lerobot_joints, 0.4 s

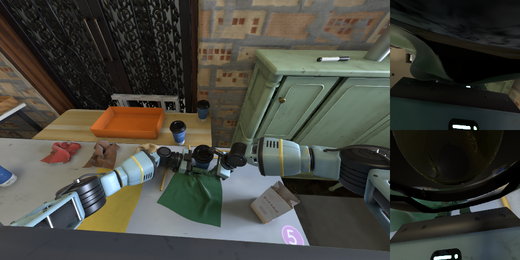R joints 92 30 -108 92 77 -43 -11, 475 -72 16, 9 37 -93, 97 -22 0, 16. L joints 63 20 -71 60 138 -48 77, 503 -25 40, -1 -96 -27, 100 -1 0, 58. Torso joints 460. Base. Head 3 45. Camera 161 4 629, 71 4 -71, 5 -100 0
{"right_j1.pos": 92.5, "right_j2.pos": 29.8, "right_j3.pos": -108.1, "right_j4.pos": 92.1, "right_j5.pos": 76.8, "right_j6.pos": -42.8, "right_j7.pos": -11.1, "right_grip.pos": 15, "left_j1.pos": 63.2, "left_j2.pos": 19.9, "left_j3.pos": -70.6, "left_j4.pos": 60.4, "left_j5.pos": 137.5, "left_j6.pos": -48.0, "left_j7.pos": 76.7, "left_grip.pos": 53, "t1.pos": 459.6, "forward.pos": 0.0, "left.pos": 0.0, "turn_left.pos": 0.0, "pan.pos": 3.1, "tilt.pos": 45.0}

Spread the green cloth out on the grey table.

{"right_j1.pos": 92.3, "right_j2.pos": 29.5, "right_j3.pos": -108.3, "right_j4.pos": 91.9, "right_j5.pos": 76.4, "right_j6.pos": -43.0, "right_j7.pos": -10.8, "right_grip.pos": 9, "left_j1.pos": 63.2, "left_j2.pos": 20.0, "left_j3.pos": -70.6, "left_j4.pos": 60.5, "left_j5.pos": 137.6, "left_j6.pos": -48.0, "left_j7.pos": 76.8, "left_grip.pos": 48, "t1.pos": 459.5, "forward.pos": -0.1, "left.pos": 0.0, "turn_left.pos": 0.0, "pan.pos": 3.1, "tilt.pos": 45.0}
